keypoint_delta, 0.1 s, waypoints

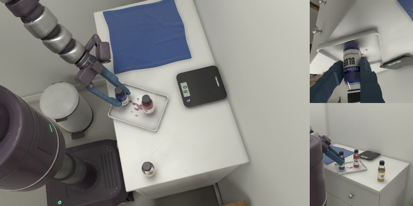R -178 979 422, 63 69 -35, 49 -1 87, 39. Camera 1041, -6 93 36, 100 7 0

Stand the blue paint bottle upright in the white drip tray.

R500500500489500480512500520
